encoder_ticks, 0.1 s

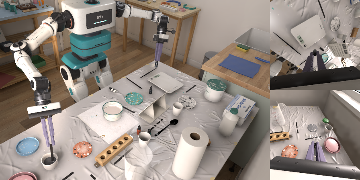R joints 59 68 -58 65 -118 47 19, 631 -638 138, 63 -27 -73, -33 -94 6, 9. L joints 65 62 -56 112 -93 80 -69, 483 226 185, 25 -35 -90, 87 -34 37, 14. Torso joints 337. Base. Camera 1276 -855 903, -53 60 -60, 70 71 8
2722,2816,1383,2787,709,2580,2263,9,2789,2754,1410,3319,993,2958,1268,14,337,0,0,2048

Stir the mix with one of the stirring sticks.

2708,2837,1391,2769,751,2563,2215,6,2789,2752,1409,3316,993,2958,1267,10,337,0,0,2048
